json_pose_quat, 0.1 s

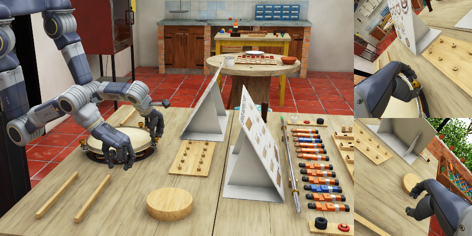R 471 -262 132, 0 0 -100, 99 10 0, 31, tips 15 24 125, 23 70 125, 6 70 125, -10 40 66, -21 39 60. L 487 128 70, 0 0 -100, -18 -98 0, 26, tips 15 -26 124, 24 -67 125, 6 -67 126, -10 -40 66, -22 -39 60. Base. Camera 858 -1280 654, -19 93 -33, 98 19 -1
{"right": {"position": [0.471, -0.262, 0.132], "rotation": [0.001, -0.671, -0.742, 0.000], "gripper": 0.031, "thumb": [0.015, 0.024, 0.125], "index": [0.023, 0.070, 0.125], "middle": [0.006, 0.070, 0.125], "ring": [-0.010, 0.040, 0.066], "little": [-0.021, 0.039, 0.060]}, "left": {"position": [0.487, 0.128, 0.070], "rotation": [0.001, 0.996, -0.092, 0.001], "gripper": 0.026, "thumb": [0.015, -0.026, 0.124], "index": [0.024, -0.067, 0.125], "middle": [0.006, -0.067, 0.126], "ring": [-0.010, -0.040, 0.066], "little": [-0.022, -0.039, 0.060]}, "base": [0.000, 0.000, 0.000]}

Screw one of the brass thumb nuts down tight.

{"right": {"thumb": [0.016, 0.024, 0.125], "little": [-0.021, 0.039, 0.059]}, "left": {"position": [0.487, 0.127, 0.070], "rotation": [0.000, 0.996, -0.093, 0.000], "gripper": 0.009, "thumb": [0.015, -0.033, 0.124], "index": [0.024, -0.057, 0.125], "middle": [0.006, -0.062, 0.126], "little": [-0.021, -0.039, 0.059]}}
